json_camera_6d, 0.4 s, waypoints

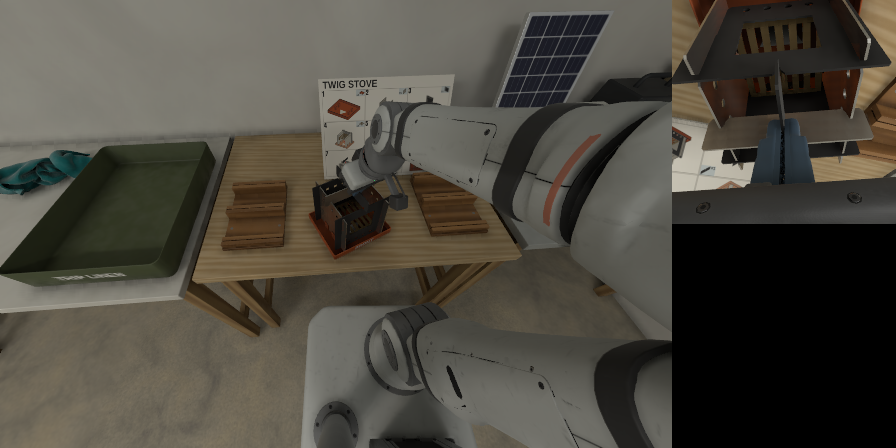R 49 -82 539, -19 24 95, -87 40 -28, 1. Base. Camera 564, 0 -58 -81
{"arm": {"position": [0.049, -0.082, 0.539], "rotation": [0.446, 0.885, -0.134, -0.874, 0.399, -0.276], "gripper": 0.001}, "base": [0.000, 0.000, 0.000]}

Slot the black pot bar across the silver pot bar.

{"arm": {"position": [0.049, -0.074, 0.550], "rotation": [0.446, 0.885, -0.133, -0.875, 0.399, -0.276], "gripper": 0.000}, "base": [0.000, 0.000, 0.000]}
